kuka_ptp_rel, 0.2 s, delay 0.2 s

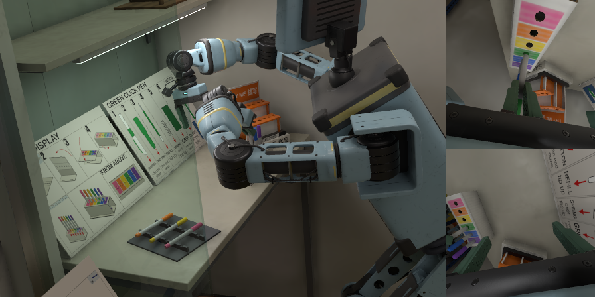R joints -37 141 71 71 120 -99 -31, 565 -288 144, -21 11 -97, 86 -46 -24, 110. L joints 116 1 -76 85 -68 67 143, 398 -195 137, -34 -62 -71, 88 -47 -1, 10. Torso joints 374. Base. Camera 243 1628 824, 12 -92 -37, -99 -9 -10

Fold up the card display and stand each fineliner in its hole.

R: PTP_REL {A1 -0.02, A2 0.04, A3 0.00, A4 -0.07, A5 0.00, A6 -0.01, A7 -0.03}
L: PTP_REL {A1 -0.93, A2 0.17, A3 -0.69, A4 0.25, A5 -0.61, A6 -0.68, A7 -0.45}
L: GRIP(7.2)
